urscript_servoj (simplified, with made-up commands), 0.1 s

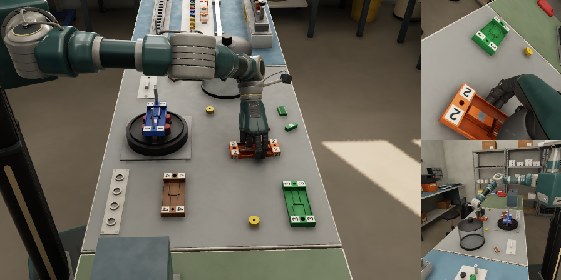R joints 93 30 -126 75 -97 90 -28, 572 -267 14, 0 0 -100, -28 -96 0, 53, tips 15 13 124, 24 82 125, 6 82 125, -10 40 64, -21 39 58. Torso joints 736. Base. Camera 106 -1089 832, 28 71 -65, 93 -37 0
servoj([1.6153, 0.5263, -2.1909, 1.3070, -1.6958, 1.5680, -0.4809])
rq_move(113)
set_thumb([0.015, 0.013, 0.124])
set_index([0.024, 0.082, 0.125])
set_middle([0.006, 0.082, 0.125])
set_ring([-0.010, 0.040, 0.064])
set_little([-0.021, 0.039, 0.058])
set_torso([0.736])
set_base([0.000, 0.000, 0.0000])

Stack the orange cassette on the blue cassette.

servoj([1.6476, 0.5431, -2.1837, 1.3394, -1.6835, 1.5963, -0.4748])
rq_move(155)
set_thumb([0.016, 0.035, 0.120])
set_index([0.023, 0.070, 0.124])
set_middle([0.006, 0.070, 0.123])
set_ring([-0.010, 0.040, 0.061])
set_little([-0.020, 0.039, 0.056])
set_base([0.000, 0.000, -0.0001])
